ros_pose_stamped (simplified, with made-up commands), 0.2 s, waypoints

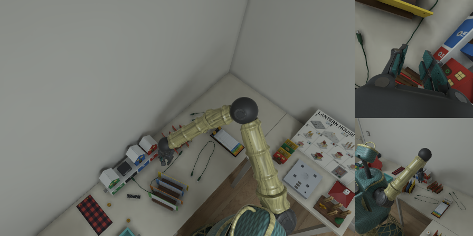R 671 19 106, 5 2 -100, 86 51 5, 40. Camera 165 253 1568, 42 -27 -87, -53 -85 0
pose: {position: {x: 0.6709, y: 0.0194, z: 0.1056}, orientation: {x: 0.495, y: 0.868, z: 0.019, w: 0.017}}
gripper: {position: 0.0396}

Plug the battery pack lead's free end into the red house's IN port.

pose: {position: {x: 0.6592, y: -0.0160, z: 0.0822}, orientation: {x: 0.567, y: 0.824, z: -0.008, w: 0.012}}
